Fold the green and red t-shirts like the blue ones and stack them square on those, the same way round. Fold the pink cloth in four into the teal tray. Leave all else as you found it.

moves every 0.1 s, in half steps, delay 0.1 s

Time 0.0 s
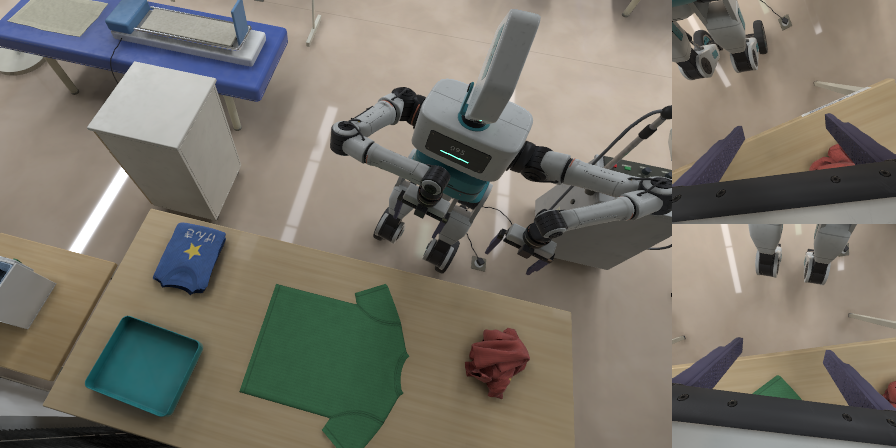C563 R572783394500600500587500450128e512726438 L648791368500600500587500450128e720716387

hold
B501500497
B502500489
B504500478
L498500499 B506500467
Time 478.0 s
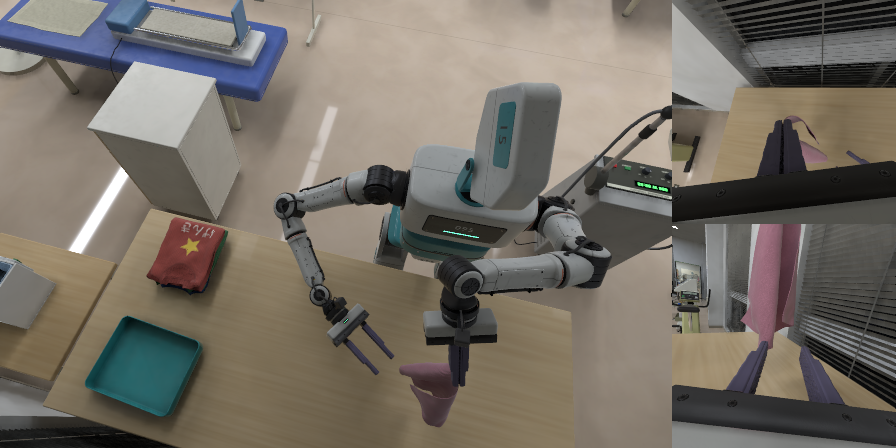C563 R543786285569505428428500430051e470770402 L571715269516581443402518497002e631681323

hold
hold
hold
hold
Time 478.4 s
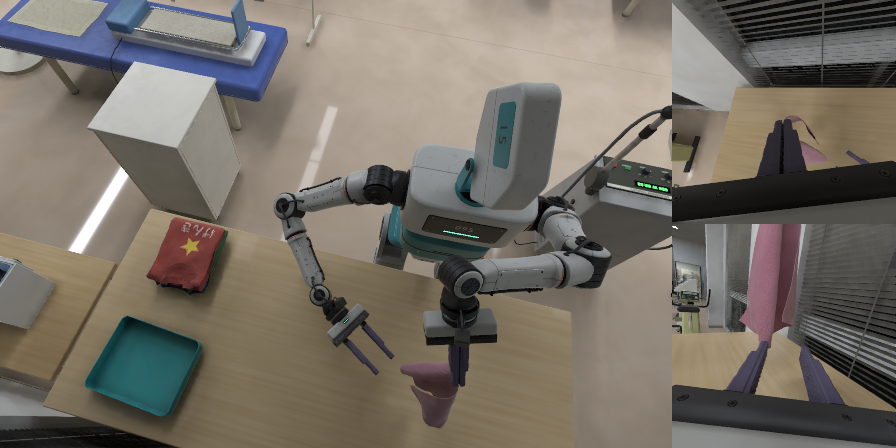C563 R543786285569505428428500430051e470770402 L571715269516581443402518497002e631681323

hold
hold
hold
hold
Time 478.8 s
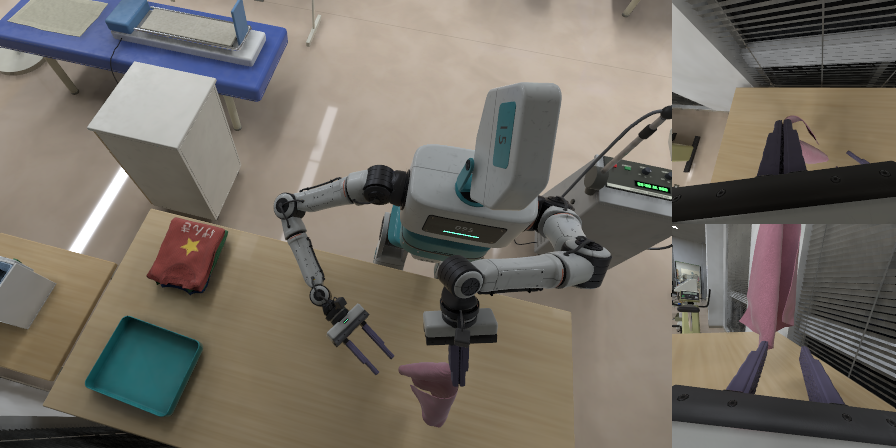C563 R543786285569505428428500430051e470770402 L571715269516581443402518497002e631681323

hold
hold
hold
hold
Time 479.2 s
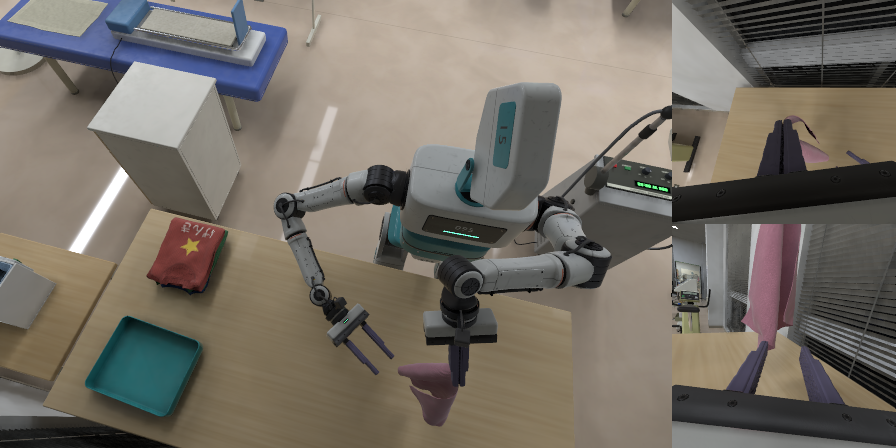C563 R543786285569505428428500430051e470770402 L571715269516581443402518497002e631681323

hold
hold
hold
R501500498500498500497
R503496493500496500500
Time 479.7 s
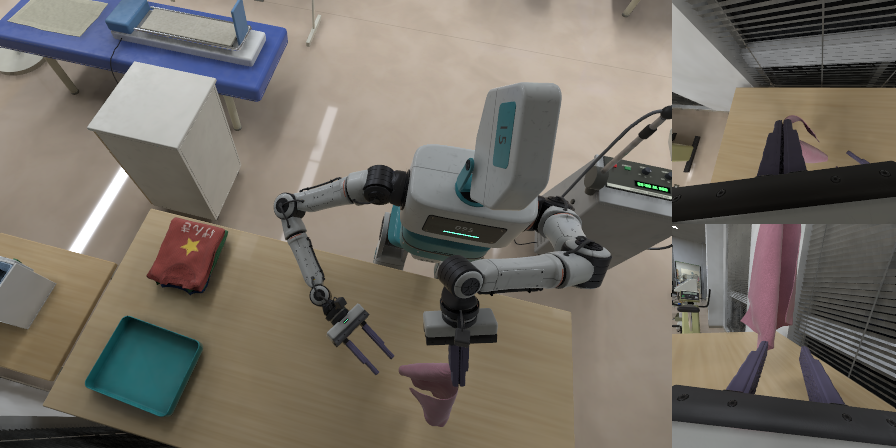C563 R543786285570505428428500430051e470770402 L571715269516581443402518497002e631681323

R508490486501492498500
R512486479499486497500
R513482473497482497493e500498449
R516478470499480497500e503498443
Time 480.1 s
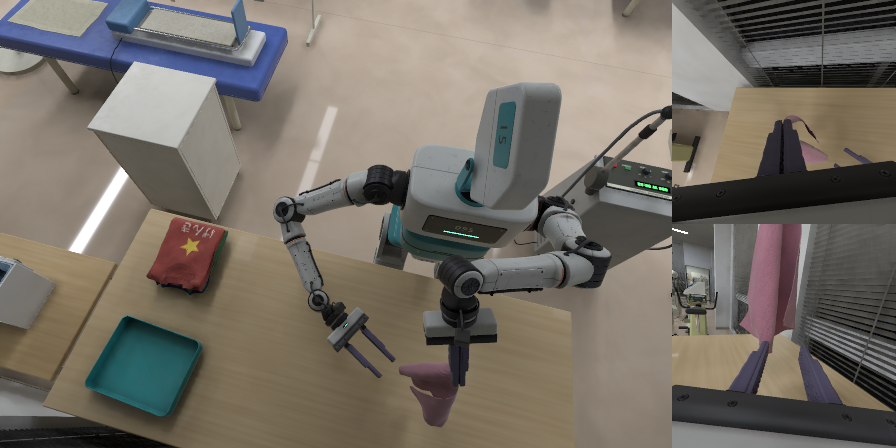C563 R545784281575504434434500425041e470770394 L571715269516580443402518497002e631681323

R516478470499480497496e509502443
R516478470499480497500
R513480471498482499500
R511484476498486499500
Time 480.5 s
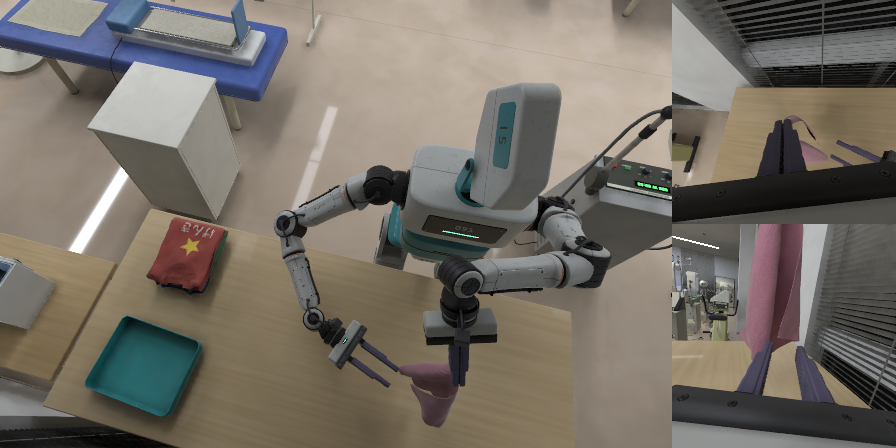C563 R549779274584501446446500416037e473771381 L571715269516580443402518497002e631681323

R508488484498490499500
R505494493
R501498498500498500497
R500500500
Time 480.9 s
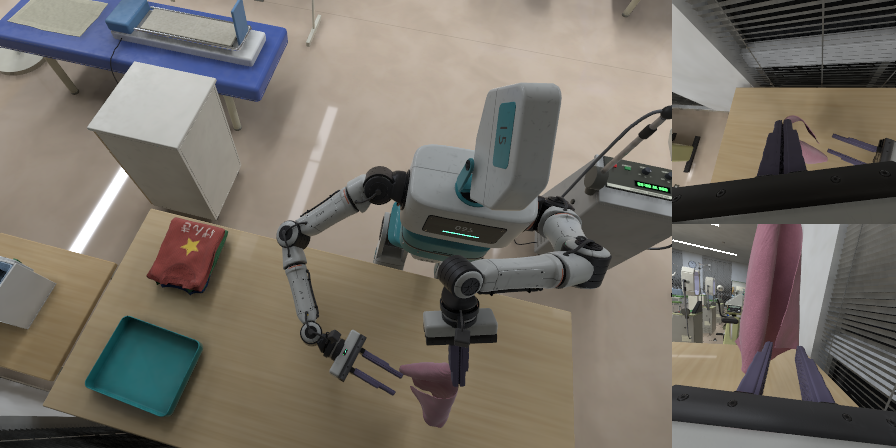C563 R550777272588501452452500412037e474771377 L571715269516581443402518498002e631681323

hold
hold
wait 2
R505500498
R513500494
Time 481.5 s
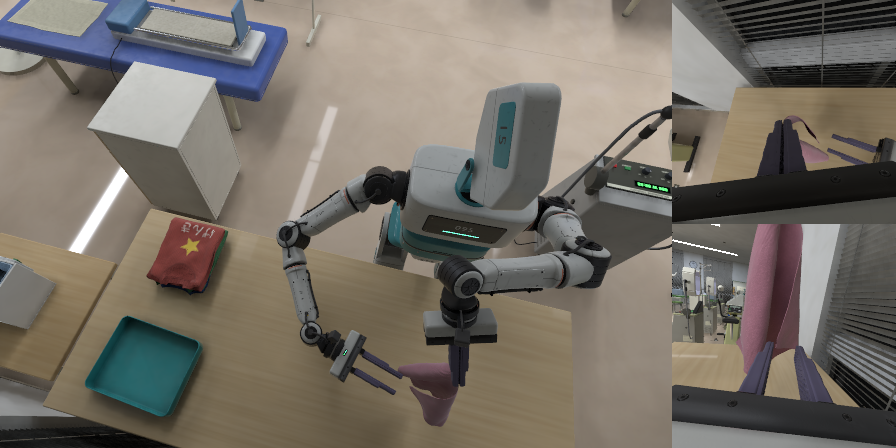C563 R550777272588501452452500412034e474771377 L571715269516581443402518497002e631681323

R521500491
R526500489
R528500487
R528500487
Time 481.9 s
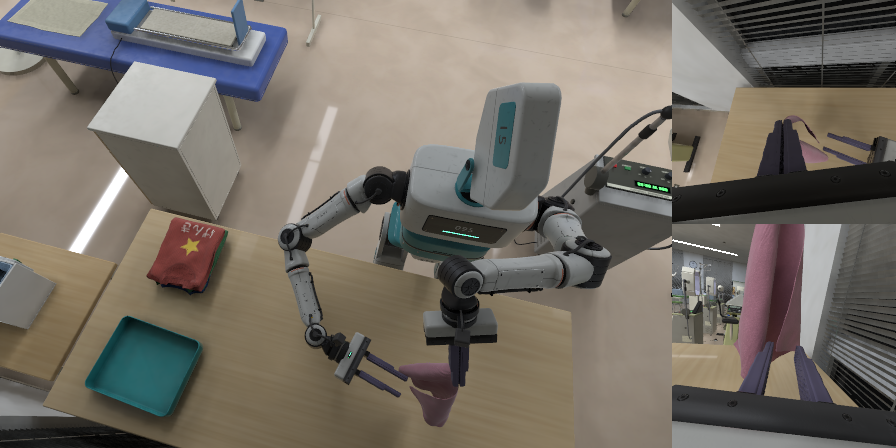C563 R555777269588500452452500412034e476772373 L571715269516581443402518497002e631681323

R527500487
R525500484
R520500486
R514500491
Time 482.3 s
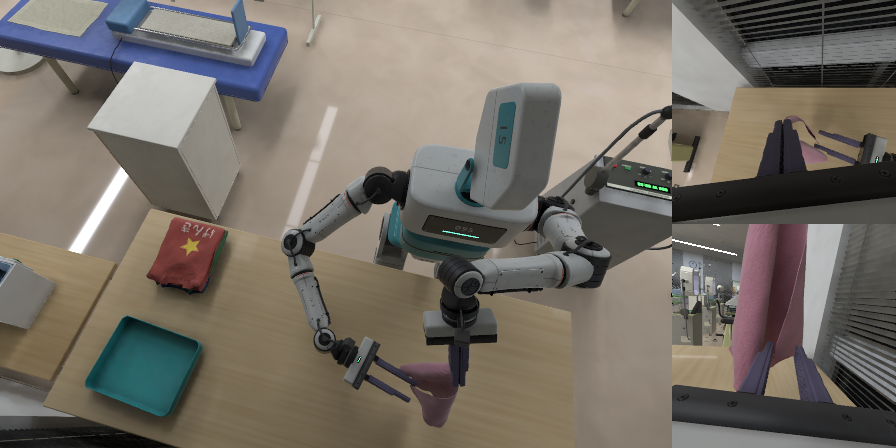C563 R561777266588500452452500412034e479773370 L571715269516581443402518497002e631681323

R506500496
hold
hold
hold
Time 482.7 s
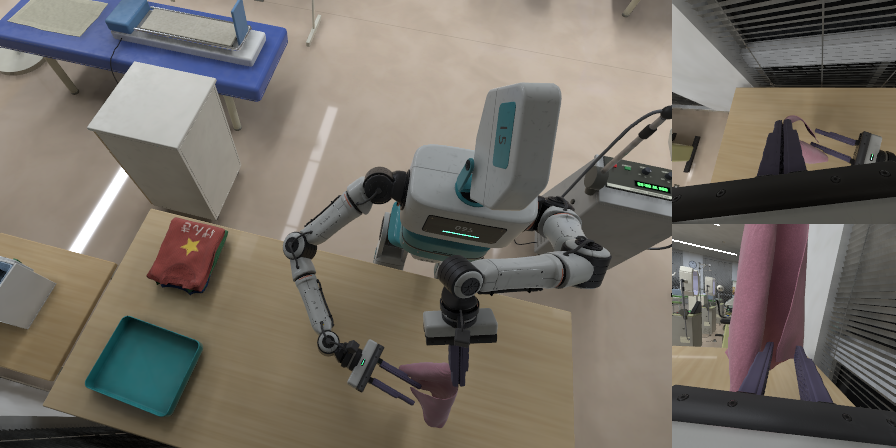C563 R562777266588501452452500412034e479773369 L571715269516581443402518498002e631681323

hold
hold
hold
hold
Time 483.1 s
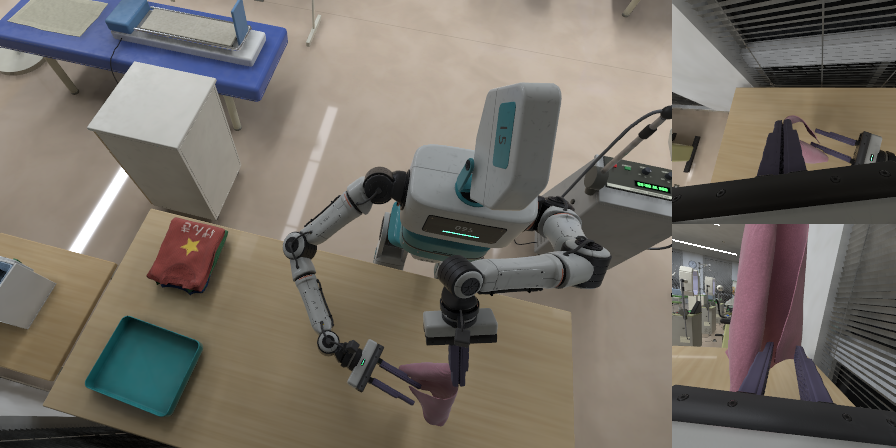C563 R562777266588501452452500412034e479773369 L571715269516581443402518497002e631681323

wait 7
R501500498500500500492
R503500499500500500484
R503500499
R503500499500500500476
R503500499
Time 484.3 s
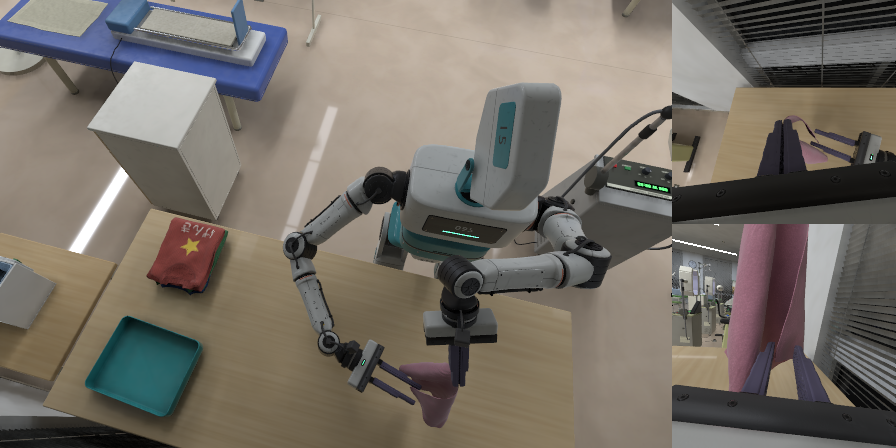C563 R562777265588501452452500412010e480773369 L571715269516581443402518497002e631681323

R503500499500500500491
hold
R503500499
hold
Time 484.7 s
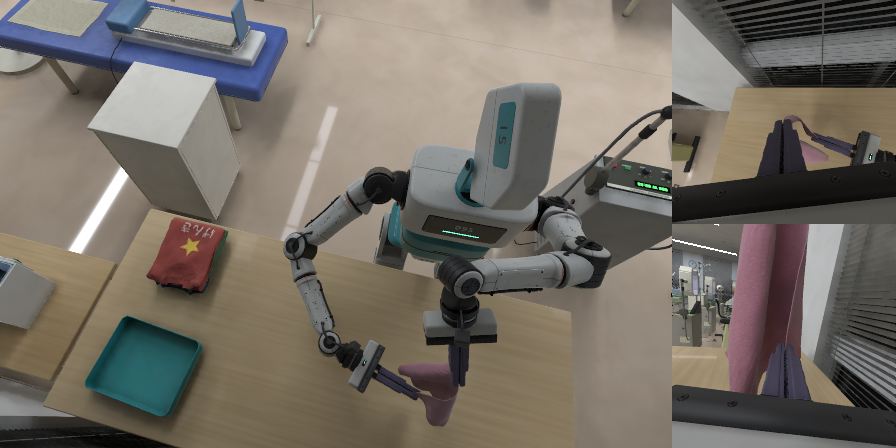C563 R563777265588501452452500412002e480774368 L571715269516581443402518497002e631681323

hold
hold
hold
hold
hold
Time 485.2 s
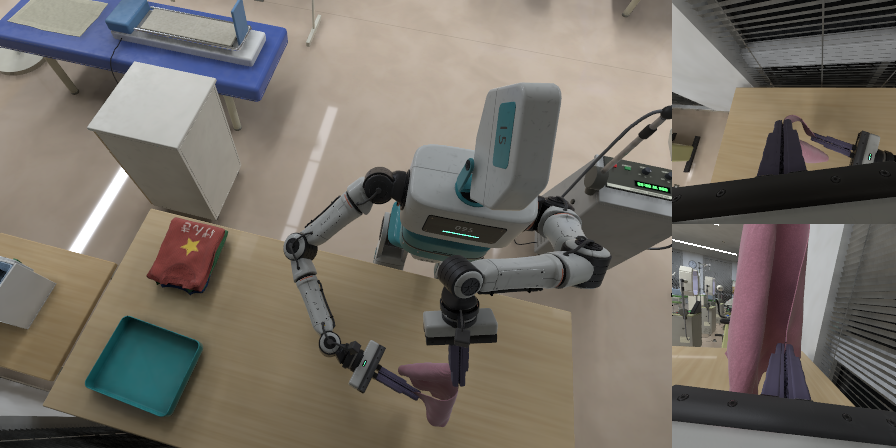C563 R563777265588501452452500412002e480774368 L571715269516581443402518497002e631681323

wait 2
R490498503501500503500 L502500501500506500500
R480494507503500508500 L502502501500514500500
R472490513506496513500 L504502501502520501500
R466490515508494518500 L506506502502524501500
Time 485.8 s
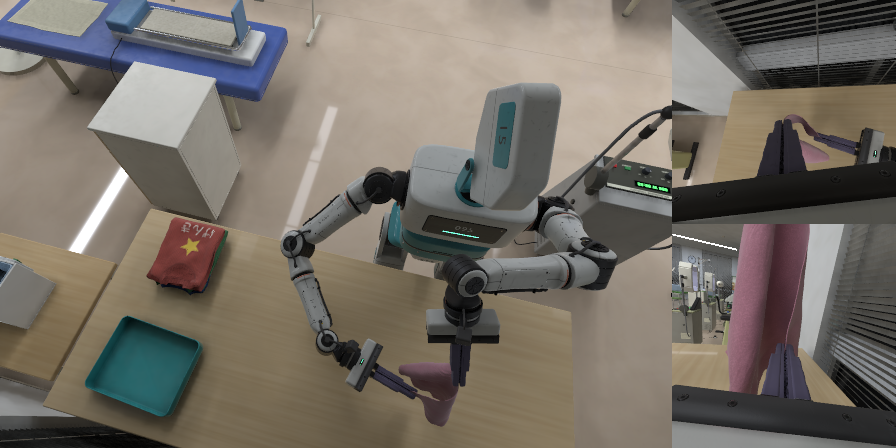C563 R558776267588508454454499411002e476769369 L571716269509581442402518509002e636681321

R462490515509494521500 L505508504502528501500
R461488517509496521500 L504508506500528500500
R462486520509496521500 L504508506500528500500
R464486521510494519500 L503508508500528500500
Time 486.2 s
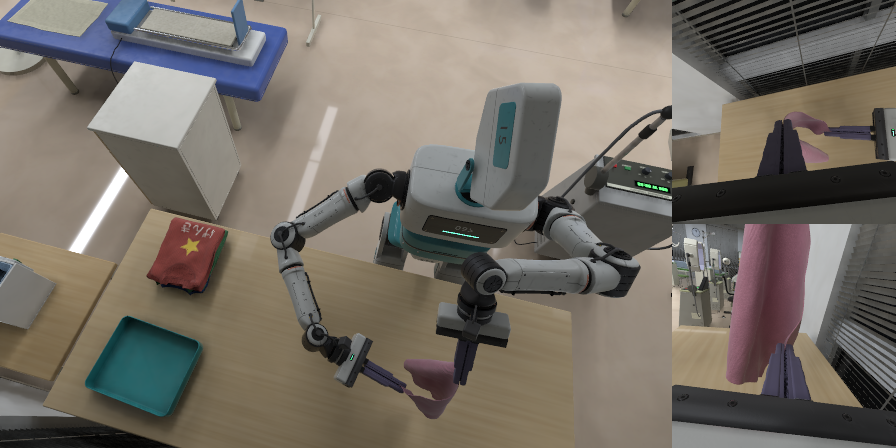C563 R551773270587523457456499410002e470758371 L572717270498581441405518527002e646682318

R465486519508494518500 L503508510502528501500
R465486519507494520500 L503510510502528501500
R466484521509494521500 L503512510500528500500
R466484521510494519500 L502512511500528500500
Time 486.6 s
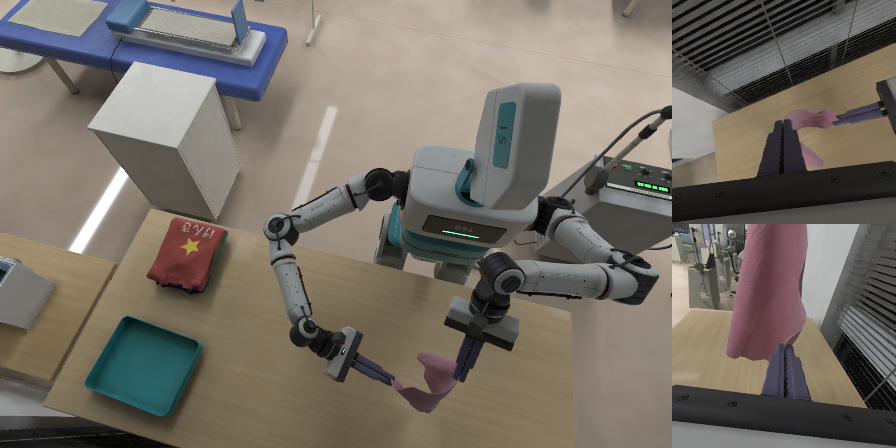C563 R543770275584538463460498408002e466750372 L573720272485581443413517546002e655684315

R466484521510494519500 L499512513500528500500
R466486521509494521500e492460499 L499512513502528501500
R468484522507496520500e493466502 L501512513502528501500
R468482522507496520500e496472500 L501512515500528500500
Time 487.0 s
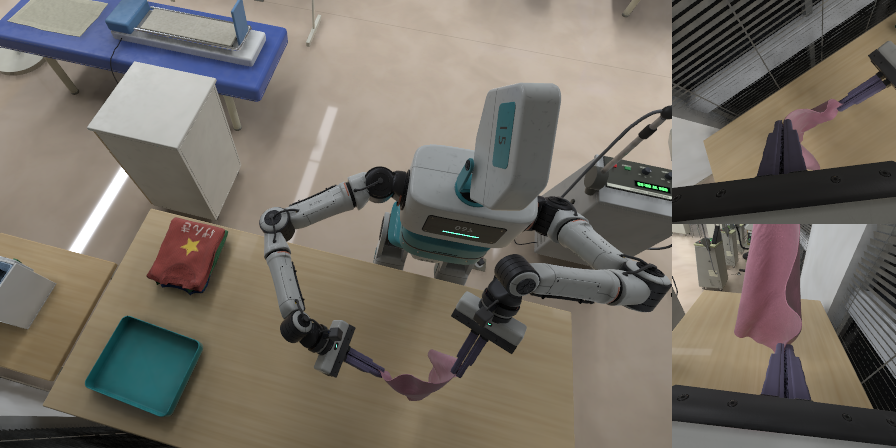C563 R536767279579553468464499407002e465742373 L573722275473581447425517564002e663688313

R470482523509494521500 L498514516501528498500
R470482523509492521500 L498516516503528499500
R472484523507492520500 L500516517506528500500
R472482523505492521500 L499516519507528498500
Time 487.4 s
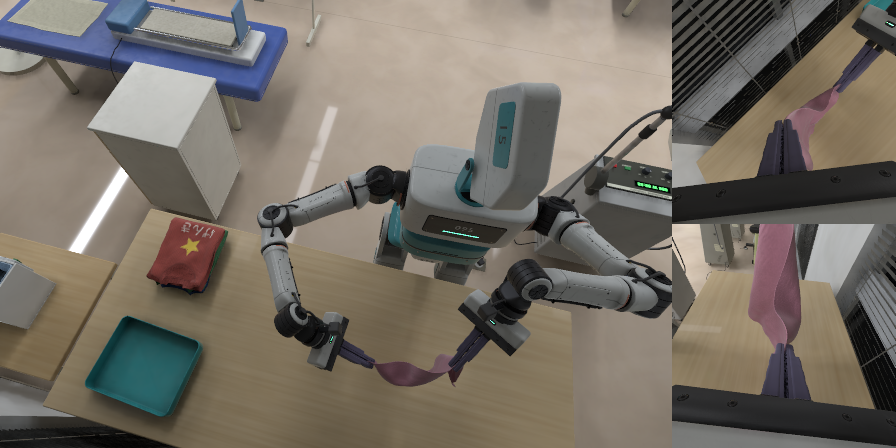C563 R529763284571566476468499405002e464737372 L573725279463582455440516578002e669693311

R472480523505492521500 L498518521508528497500
R471480525505492521500 L498520523508528497500
R473480526505492521500 L500520523507526498500
R472478528507490522500 L498522527507526498500
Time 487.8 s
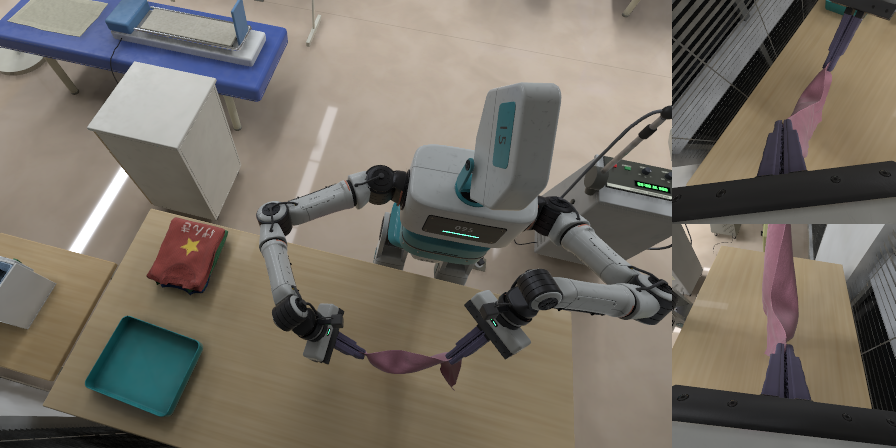C563 R523758290561577482474498404002e464732371 L572730284457584468458512590002e672698309

R474478529506490524500 L496522528507528498500
R474478529504492523500 L496524526507528498500
R474476529505492521500 L496524526508528497500
R475476531507492522500 L495526530508526497500
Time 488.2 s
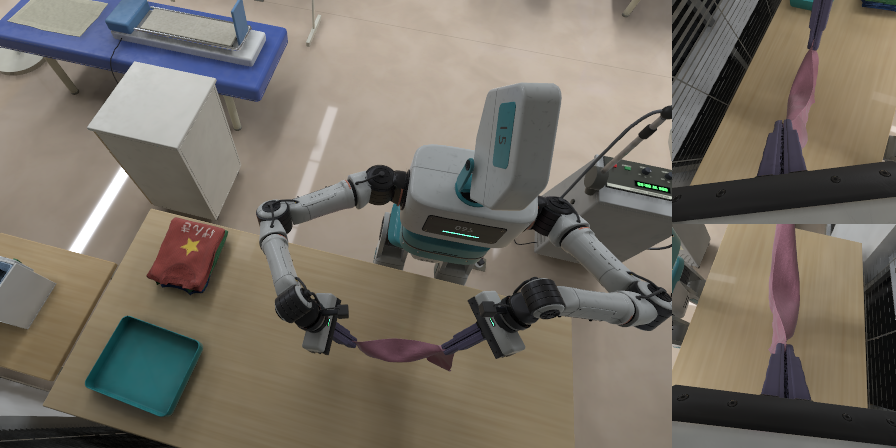C563 R517753296548587488480497402002e465727369 L572735290453586482478508597002e673703307

R475476531507492522500 L495528530507526498500
R478474530505492521500 L497526531507528498500
R478474530505490521500 L496526533507528498500
R478474530507490522500e505468498 L494526532508526497500
